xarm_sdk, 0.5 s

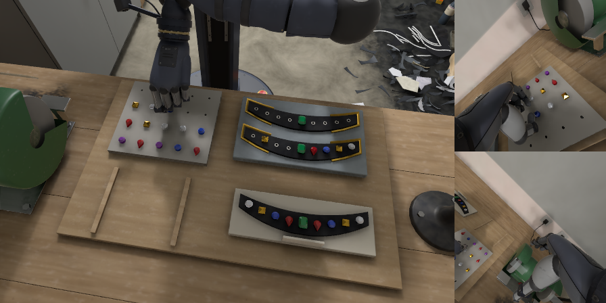R 451 -292 343, 0 0 -100, 100 0 0, 96, tips 15 -12 123, 21 106 124, 4 106 125, -13 107 122, -28 104 102. L 438 -94 51, 5 -1 -100, -99 16 -5, 5, tips 17 -32 107, 18 -62 108, 6 -43 74, -10 -40 66, -22 -39 60. Camera 863 32 585, -50 0 -87, 0 100 0
right.set_servo_cartesian([451.5, -292.3, 343.0, -180.0, 0.0, 90.0])
right.set_gripper_position(850)
right.move_thumb(14.9, -12.0, 123.1)
right.move_index(21.1, 105.6, 124.2)
right.move_middle(3.9, 106.3, 125.3)
right.move_ring(-12.6, 106.7, 121.6)
right.move_little(-28.1, 104.4, 102.2)
left.set_servo_cartesian([437.9, -93.8, 50.6, -177.1, -0.1, -99.3])
left.set_gripper_position(47)
left.move_thumb(17.2, -32.2, 106.5)
left.move_index(18.2, -61.7, 107.7)
left.move_middle(6.3, -43.4, 73.8)
left.move_ring(-10.3, -40.3, 65.8)
left.move_little(-21.5, -39.0, 59.6)

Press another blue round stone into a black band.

right.set_servo_cartesian([451.4, -292.4, 343.0, -180.0, 0.0, 90.0])
left.set_servo_cartesian([437.6, -93.6, 24.8, -177.2, -0.1, -99.3])
left.set_gripper_position(48)
left.move_thumb(17.3, -32.2, 106.5)
left.move_middle(6.3, -43.4, 74.0)
left.move_ring(-10.3, -40.4, 65.9)
left.move_little(-21.3, -39.0, 59.7)
